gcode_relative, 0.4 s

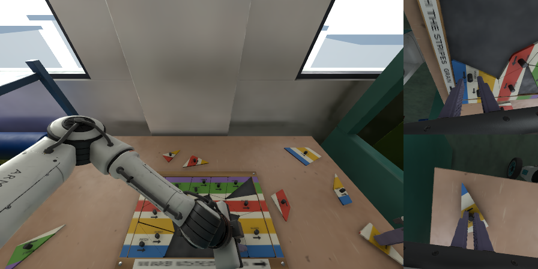R 248 -580 29, 0 0 -100, 0 100 0, 11. L 246 -119 40, 5 -47 -88, 99 11 0, 31. Base. Head 0 42. Camera 154 0 564, 74 0 -67, 0 -100 0

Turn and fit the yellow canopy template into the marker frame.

T1 G91 G1 X16.6 Y43.8 Z40.4 A-0.1 B0.3 C-3.8 S0.0
T2 G91 G1 X28.4 Y13.4 Z34.3 A2.3 B0.5 C10.2 S31.4
